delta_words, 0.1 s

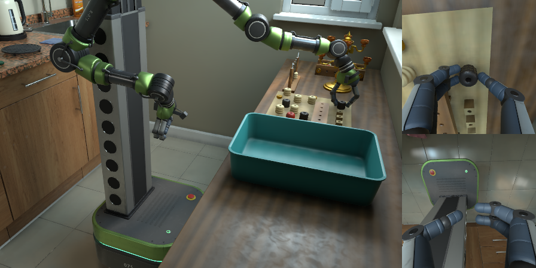R -126 634 1190, -12 99 3, -29 -1 -96, 19, tips 0 -19 130, 12 18 131, -12 17 130. L 637 580 1444, 0 100 0, 86 0 -50, 31, tips 0 25 145, 12 -24 147, -12 -23 147. Base. Camera 1376, 1 46 89, 100 -3 0

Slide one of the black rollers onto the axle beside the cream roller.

R right 0 tipaway 0 open 1t500500500i500500499m500500500 L up 1 tipaway 0 close 17t500498500i500505500m500503499 B500500500
